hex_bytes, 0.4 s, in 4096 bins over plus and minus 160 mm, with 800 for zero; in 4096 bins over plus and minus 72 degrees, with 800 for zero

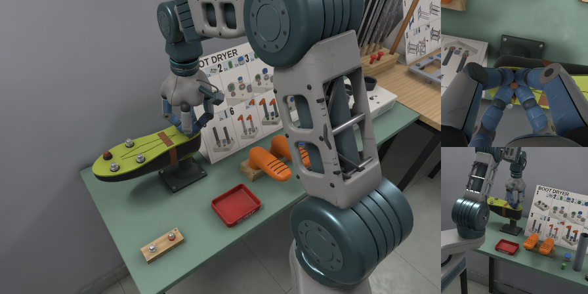R -66 486 549, 0 100 0, -100 0 -2, 9, tips 0 -14 158, 13 0 158, 0 14 158, -14 0 158. Base. Camera 677, 2 71 70, 100 -2 0

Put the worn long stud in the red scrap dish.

7FF7FE7F47FE8052F2FFF80081E7F57E28007EE8007DF7ED8238007F2800800800
